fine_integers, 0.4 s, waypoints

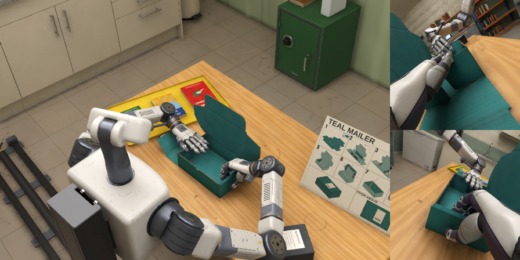R 500 0 54, -28 32 -90, 7 95 31, 32, tips 15 23 125, 21 70 126, 4 71 125, -12 70 122, -28 78 109. L 531 241 9, -13 -53 -84, 6 84 -54, 29, tips 50 -105 74, 27 -145 95, 4 -154 102, -17 -145 97, -40 -123 85. Base. Camera -428 -854 1500, 49 54 -68, 70 -71 -6
50006,-28,5357,-306,-28068,-4643,3209,1527,2333,12451,2106,7013,12553,427,7071,12529,-1230,7046,12164,-2758,7840,10929,53098,24102,919,-1508,-29084,8445,2937,5046,-10510,7439,2720,-14535,9495,446,-15359,10198,-1742,-14504,9723,-4024,-12304,8522,0,0,0

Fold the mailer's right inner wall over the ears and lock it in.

50215,-336,4664,-357,-28025,-4415,1975,1590,3411,12254,2109,6377,12426,427,6751,12534,-1227,6915,12132,-2766,6558,10942,52861,24163,-413,-1386,-28881,8212,3060,5023,-10400,7735,2732,-14587,9423,456,-15374,10164,-1739,-14507,9720,-4130,-12646,7838,-1,1,2
